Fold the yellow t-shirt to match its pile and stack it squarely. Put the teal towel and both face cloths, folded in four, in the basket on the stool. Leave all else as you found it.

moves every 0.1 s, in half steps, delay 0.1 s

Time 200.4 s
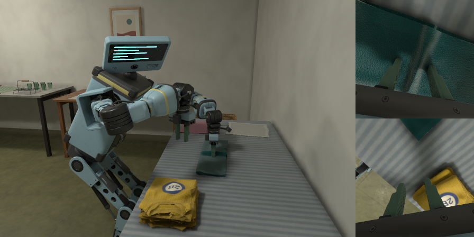C517 R503604514500600500578500437035e445563465 L546650575501600500489500401049e512578642

hold
hold
L500504500
L500504500501500501492
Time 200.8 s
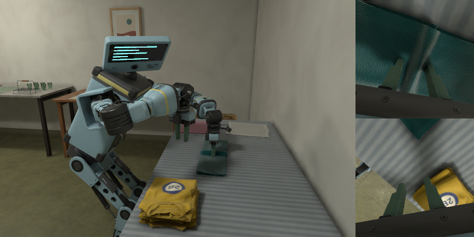C517 R503604514500600500578500437035e445563465 L546650575501600500489500401043e512578642

hold
L500504500500500500500
hold
L500502500500500500492
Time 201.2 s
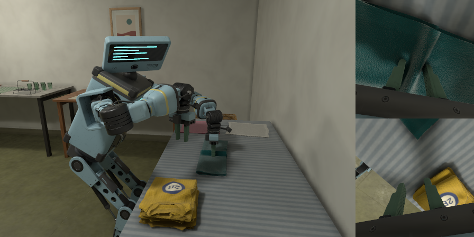C517 R503604514500600500578500437035e445563465 L546650575500600500489500401035e512578642

hold
hold
hold
L500504500500500500493
hold
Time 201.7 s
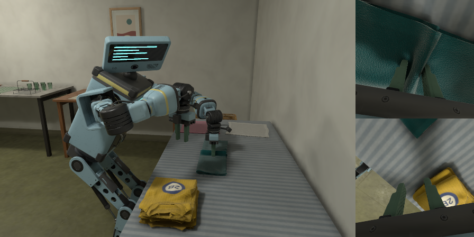C517 R503604514500600500578500437035e445563465 L546650575500600500489500401022e512578642

hold
hold
L500504500500500500492
hold
hold
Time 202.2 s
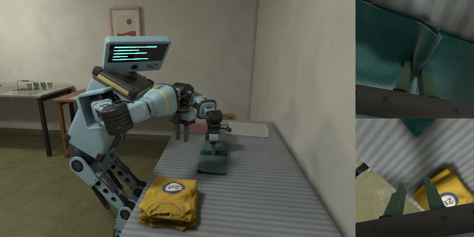C517 R503604514500600500578500437035e445563465 L546650575500600500489500401016e512578642

hold
L500504500500500500492
hold
hold
hold
L500504500500500500495
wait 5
L500486500
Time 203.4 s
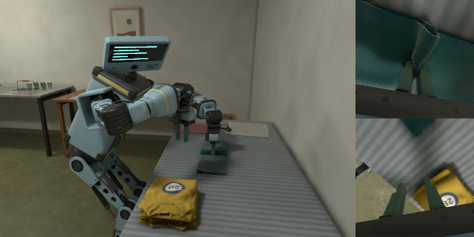C517 R503604514500600500578500437035e445563465 L546650575500600500489500401010e512578642

L500468500
L500458500
L499454501
L500452500
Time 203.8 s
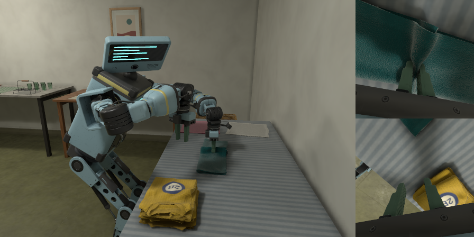C517 R503604514500600500578500437035e445563465 L546643575500600500489500401010e513573644

L500450500
L500448500
L499446499
L500444500
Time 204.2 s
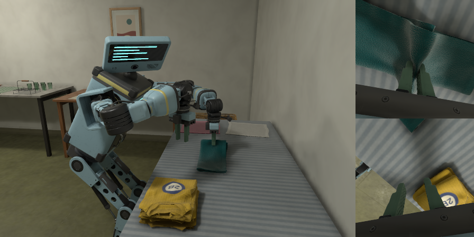C517 R503604514500600500578500437035e445563465 L546632575500600500489500401010e513567644

L499440501
L500434500499498501500
L500434500
L499434501500498500500
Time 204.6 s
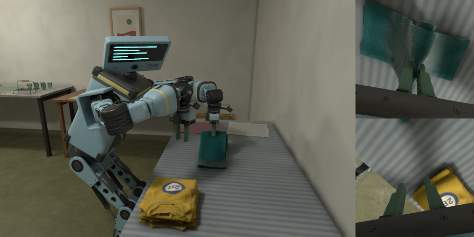C517 R503604514500600500578500437035e445563465 L546618575500600500490500401010e512560645

L499440501
L500446503500498500500
L500454503500496500500e494470495
L499464501500490500500
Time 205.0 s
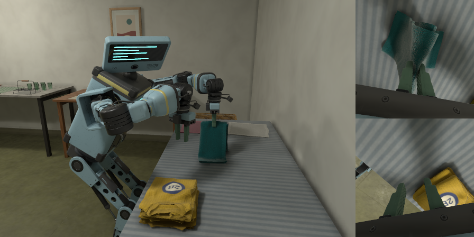C517 R503604514500600500578500437035e445563465 L546606575500600500491500400010e511554644

L500472503500484500500
L500476506500482500500
L500474506500480500500
L500476508500478500500
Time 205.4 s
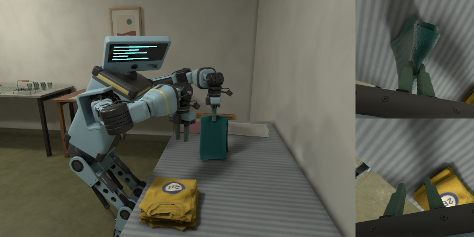C517 R503604514500600500578500437035e445563465 L546599576500600500502500400010e510550645

L500478511500478500500
L500480511500480500500
L500480511500480500500
L499482513500478500500
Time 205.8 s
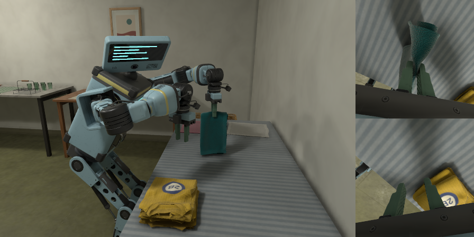C517 R503604514500600500578500437035e445563465 L546595578500600500518500402010e510548647

L500484514500478500500
L502486516500478500500
L501486517499478501500
L501488517499478501500
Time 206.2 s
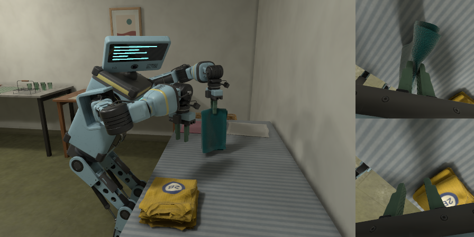C517 R503604514500600500578500437035e445563465 L546591581500600500533500406010e510546650

L501490517500478500500
L501492517500478500500
L502492516500480500500
L502494516500480500500
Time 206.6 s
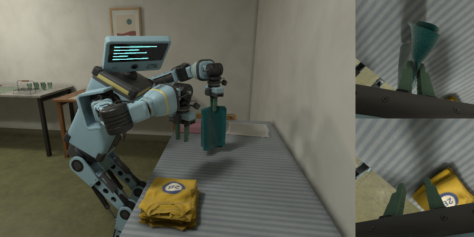C517 R503604514500600500578500437035e445563465 L546589585500600500548500412010e510544653

L501496517500478500500
L501496517500480500500
L501496517500480500500
L502498518500480500500
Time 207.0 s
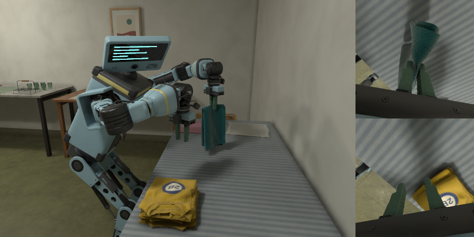C517 R503604514500600500578500437035e445563465 L547588589500600500561500420010e510544657

L502498518500480500500
L501496520500480500500
L502496521500480500500e496490519
L502496521500480500500e496490519
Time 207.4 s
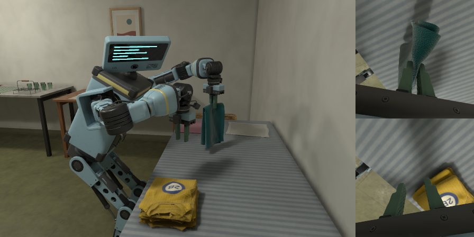C517 R503604514500600500578500437035e445563465 L547588593500600500572500430010e510542661

L502496521500480500500e498494520
L502498521500480500500e499496518
L502500521500482500500e499496518
L502498521499482501500
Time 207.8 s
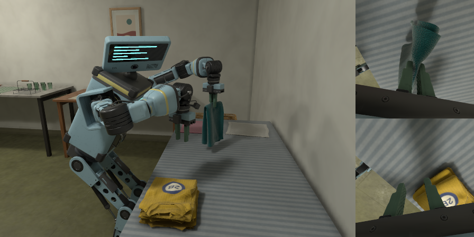C517 R503604514500600500578500437035e445563465 L548587598500600500581500442010e509541665

L502496521499482501500
L502498521500482500500
L502498518500484500500
L500500511500490500500
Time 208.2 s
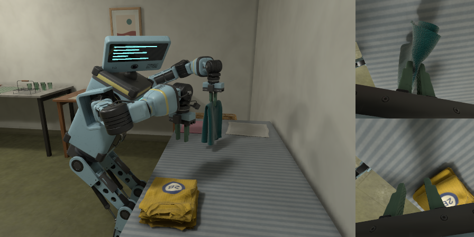C517 R503604514500600500578500437035e445563465 L548587602500600500588500452010e509541669

L502500504
hold
hold
hold
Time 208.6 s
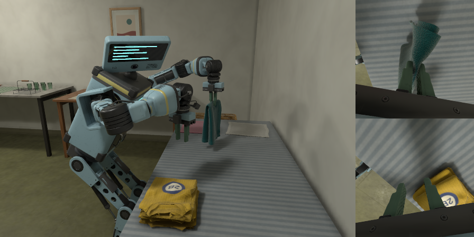C517 R503604514500600500578500437035e445563465 L548587603500600500589500455010e509541670

L500498508500492500500
L502498518500484500500
L504498523500482500500
L502500521500484500500
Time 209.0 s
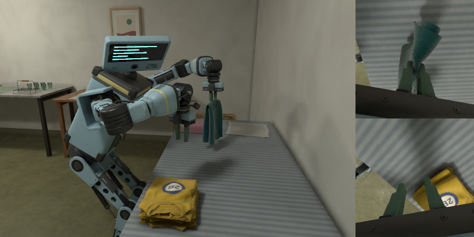C517 R503604514500600500578500437035e445563465 L549587606500600500592500461010e509541672

L501498520500486500500
L502498518500486500500
L503498520500484500500
L503500520500486500500
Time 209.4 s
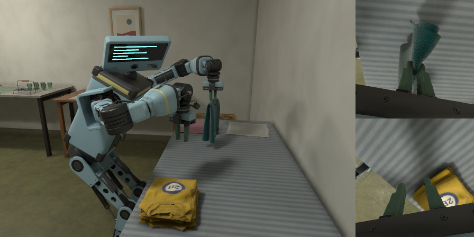C517 R503604514500600500578500437035e445563465 L549586610500600500596500471010e508540676

L502500518500488500500
L502500518500488500500
L502498518500488500500
L502500516500488500500
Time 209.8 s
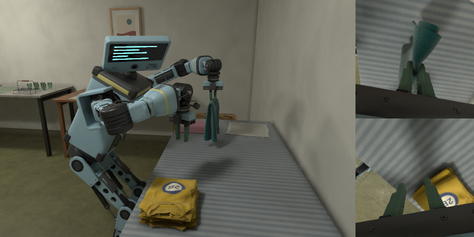C517 R503604514500600500578500437035e445563465 L550586614500600500598500480010e507540679

L500500508
hold
hold
hold
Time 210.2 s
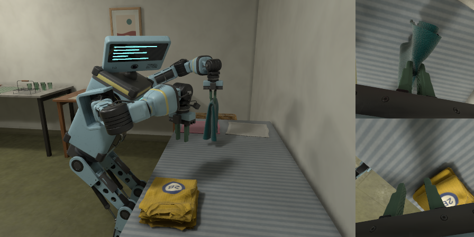C517 R503604514500600500578500437035e445563465 L550586616500600500599500484010e507540680

hold
hold
hold
hold
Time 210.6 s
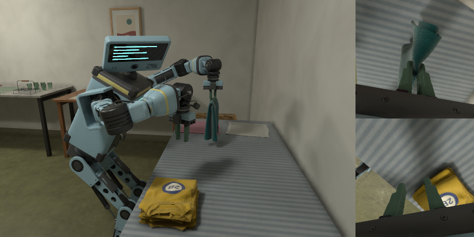C517 R503604514500600500578500437035e445563465 L550586616500600500599500484010e507540680

hold
hold
L500500500500498500500
hold
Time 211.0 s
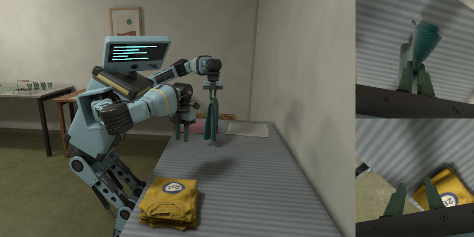C517 R503604514500600500578500437035e445563465 L550586616500600500599500484010e507540680

hold
hold
hold
hold
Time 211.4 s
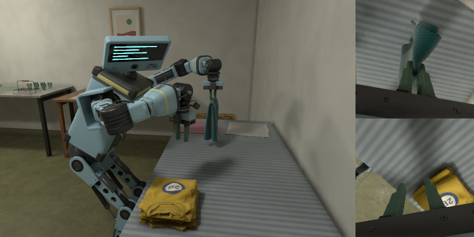C517 R503604514500600500578500437035e445563465 L550586616500600500599500484010e507540680

hold
hold
hold
hold
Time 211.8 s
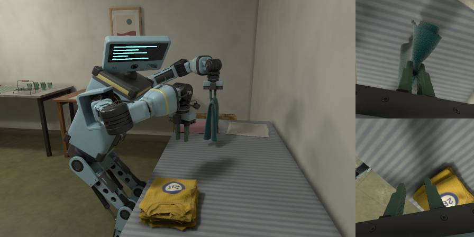C517 R503604514500600500578500437035e445563465 L550586616500600500599500484010e507540680

hold
hold
hold
hold
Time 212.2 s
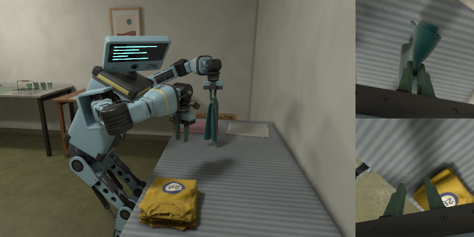C517 R503604514500600500578500437035e445563465 L550586616500600500599500484010e507540680

hold
hold
hold
hold
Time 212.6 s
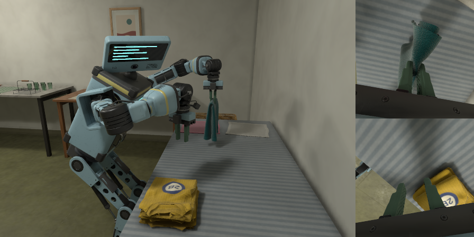C517 R503604514500600500578500437035e445563465 L550586616500600500599500484010e507540680

hold
hold
B500503500
B500506500
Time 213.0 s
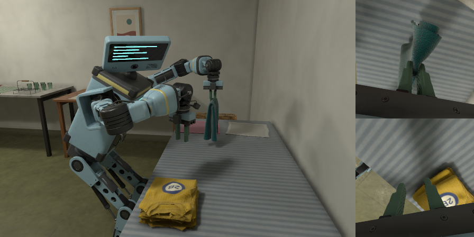C517 R503604514500600500578500437035e445563465 L550586616500600500599500484010e507540681

B500508500
B500510500
B500513500
B500515500
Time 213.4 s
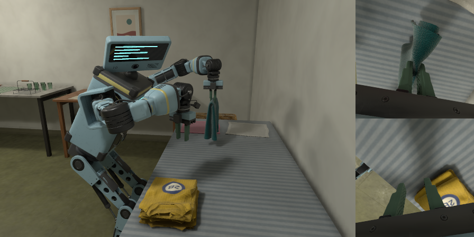C517 R504604518500600500578500437035e446563469 L550586620500600500599500484010e508540685

B500517500
B500520500
B500522500
B500524500
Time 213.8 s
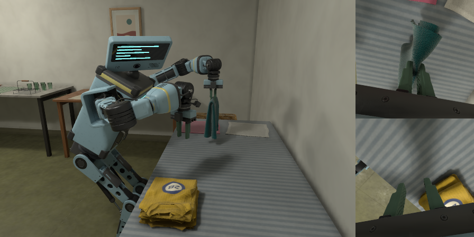C517 R505604526500600500578500437035e448563478 L552586627500600500599500484010e509540693

B500526500
B500528500
B501530500
B501531500
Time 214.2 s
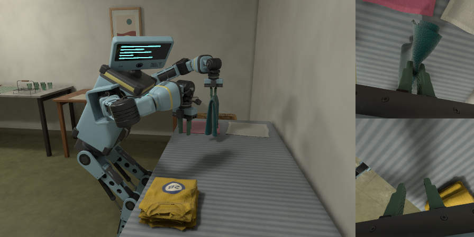C517 R507604538500600500578500437035e450563490 L554586639500600500599500484010e512540705

L501500501 B500533500
B500534500
B500535500
B500536501
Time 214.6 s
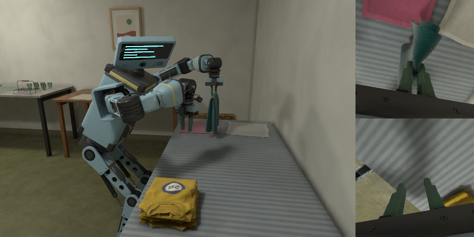C517 R510604552500600500578500437035e452563504 L556586654500600500599500484010e514540720

B500537501
B500538500
B500539500
B500540500
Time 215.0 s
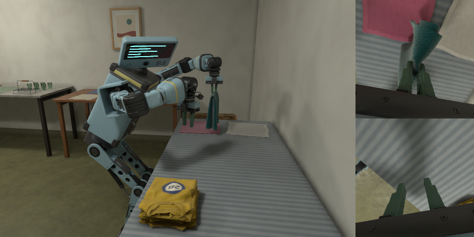C517 R513604569500600500578500437035e455563521 L559586670500600500599500485010e517540737

B500540500
B500540500
B501540500
B501539500
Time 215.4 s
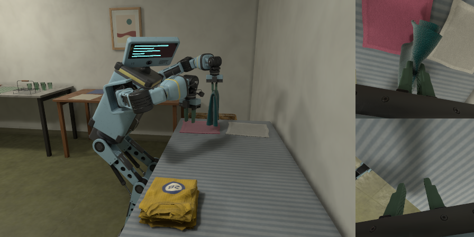C517 R516604586500600500578500437035e458563538 L562586687500600500599500485010e520540754

B500539500
B500539500
B500538500
B500537500
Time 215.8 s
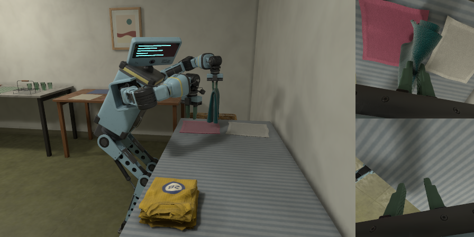C517 R519604603500600500578500437035e461563555 L565586704500600500599500485010e523540771

B500537500
B500536500
B500534500
B500532500
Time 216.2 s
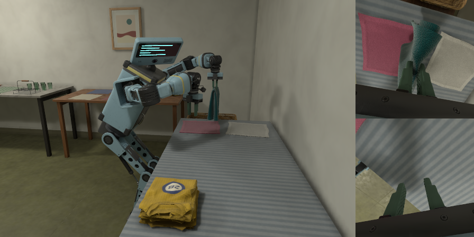C517 R522604621500600500578500437035e464563571 L568586722500600500599500485010e525540786

B500531500
B500530500
B500528500
B500526501
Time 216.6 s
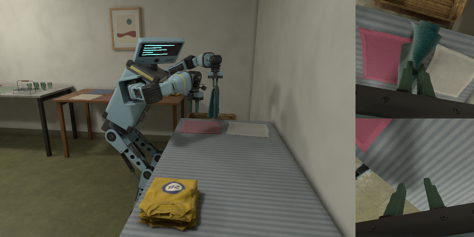C517 R524604632500600500578500437035e466563584 L570586733500600500599500485010e528540799

B500524501
B501521500
B501519499
B500517500
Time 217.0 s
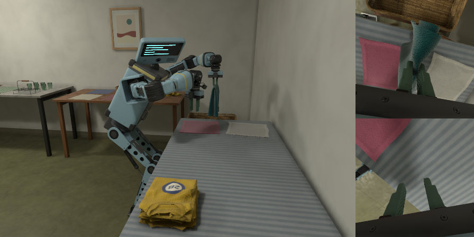C517 R525604642500600500578500437035e468563593 L572586744500600500599500485010e529540809

B500515500
B500513500
B500511500
B500508500
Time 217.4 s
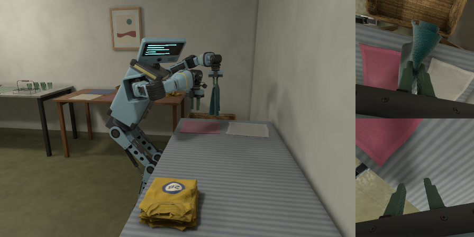C517 R526604648500600500578500437035e469563599 L573586750500600500599500485010e530540815

B500505500
hold
hold
hold
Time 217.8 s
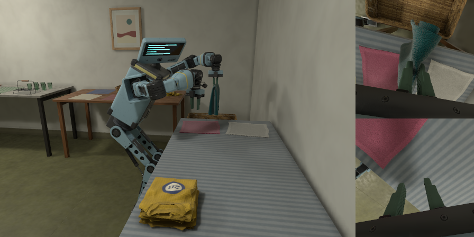C517 R527604650500600500578500437035e469563600 L573586752500600500599500485010e531540816

hold
hold
hold
R505496515500496500500 L510500515
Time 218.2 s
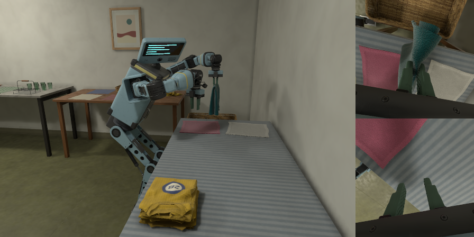C517 R527604650500600500578500437035e469563600 L573586752500600500599500485010e531540816

R509494531501492499500 L524500530500500497500
R514492541503488500500 L531504540498500496500
R514490543504488498500 L533504544500498494500
R514490546504486498500 L535506544500498494500
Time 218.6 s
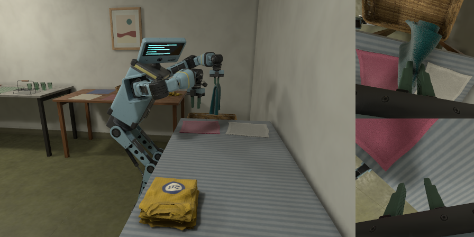C517 R529603657500600501582501443035e475562603 L578587758502600499599498484010e530542820

R516490550504486498500 L537508545500500494500
R519488553504486498500 L537510545500500494500
R519488556504484498500e539484531 L538510547498500493500
R519488559504484498500 L538512544498500493500
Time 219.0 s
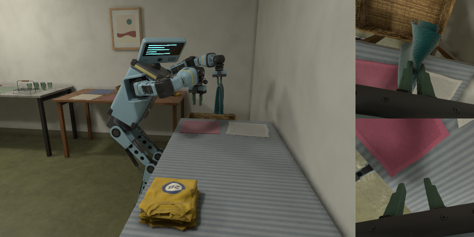C517 R533600668501600505588501452035e483560609 L586589768506600499599494484010e530545825

R520486560504484498500 L538514541500500492500
R522488562504482498500 L538516538500500492500
R520490563504482498500 L537520537500500492500e499506513
R522488564506486497500 L536526534500498492500
